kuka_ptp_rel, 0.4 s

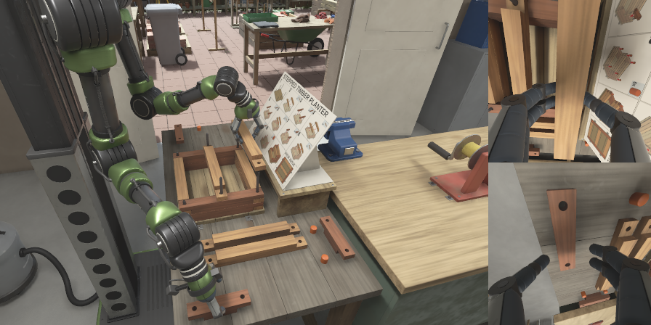R joints 64 -16 109 2 -59 -150, 274 -497 903, 30 19 -94, -6 98 18, 60, tips 0 -39 145, 12 38 147, -12 37 147. L joints -34 6 112 -22 -84 -150, 482 1 1051, 1 1 -100, 100 1 1, 31, tips 0 25 144, 12 -24 146, -12 -24 146. Torso joints 775. Base. Camera 230 -921 1626, 21 78 -59, 97 -25 1

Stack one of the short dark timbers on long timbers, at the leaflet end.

R: PTP_REL {A1 -0.05, A2 0.20, A3 -0.39, A4 -0.06, A5 0.15, A6 0.07}
R: GRIP(60.5)
L: PTP_REL {A1 -0.06, A2 0.23, A3 -0.46, A4 0.04, A5 0.09, A6 0.05}
L: GRIP(16.5)
